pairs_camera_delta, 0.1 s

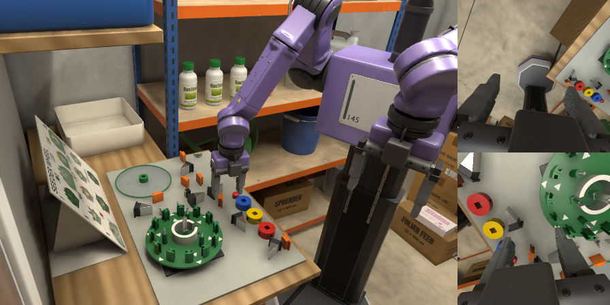R -4 107 991, -7 85 52, -94 11 -32, 61. L 260 69 589, -7 85 52, -79 -36 49, 94. Base. Camera 770, 7 -85 -52

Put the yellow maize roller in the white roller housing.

R: position x=+54 y=+25 z=+57 rotation rx=-1.0 ry=+17.4 rz=+9.9 | L: position x=-2 y=+1 z=+0 | base forward=+0 left=+0 turn_left=+0.0
